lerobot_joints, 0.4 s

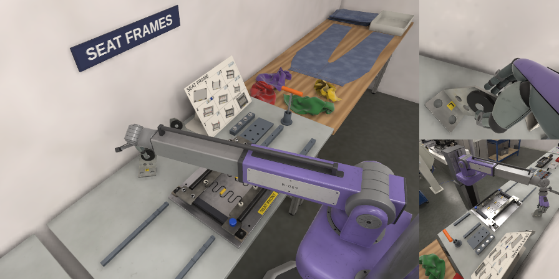R joints -13 87 302 -34 -68 52, 894 109 119, -8 -12 -99, 83 -56 0, 40, tips 15 20 122, 21 75 123, 4 75 123, -12 76 120, -27 77 107. Torso joints 716. Base. Camera 92 606 999, 47 -56 -68, -79 -61 -4
{"j1.pos": -13.4, "j2.pos": 86.7, "j3.pos": 301.6, "j4.pos": -34.0, "j5.pos": -68.5, "j6.pos": 52.1, "grip.pos": 43, "thumb_x.pos": 14.7, "thumb_y.pos": 19.9, "thumb_z.pos": 122.5, "index_x.pos": 21.2, "index_y.pos": 74.9, "index_z.pos": 123.1, "middle_x.pos": 3.8, "middle_y.pos": 74.9, "middle_z.pos": 123.1, "ring_x.pos": -12.1, "ring_y.pos": 76.0, "ring_z.pos": 119.5, "little_x.pos": -27.2, "little_y.pos": 76.9, "little_z.pos": 107.3, "t1.pos": 716.1, "forward.pos": 0.0, "left.pos": 0.0, "turn_left.pos": 0.0}

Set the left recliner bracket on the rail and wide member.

{"j1.pos": -13.4, "j2.pos": 86.7, "j3.pos": 301.4, "j4.pos": -34.0, "j5.pos": -68.5, "j6.pos": 52.0, "grip.pos": 27, "thumb_x.pos": 14.8, "thumb_y.pos": 28.3, "thumb_z.pos": 122.5, "index_x.pos": 21.2, "index_y.pos": 66.4, "index_z.pos": 123.1, "middle_x.pos": 3.8, "middle_y.pos": 66.9, "middle_z.pos": 123.1, "ring_x.pos": -12.1, "ring_y.pos": 69.2, "ring_z.pos": 119.5, "little_x.pos": -27.2, "little_y.pos": 69.8, "little_z.pos": 107.4, "t1.pos": 716.2, "forward.pos": 0.0, "left.pos": 0.0, "turn_left.pos": 0.0}
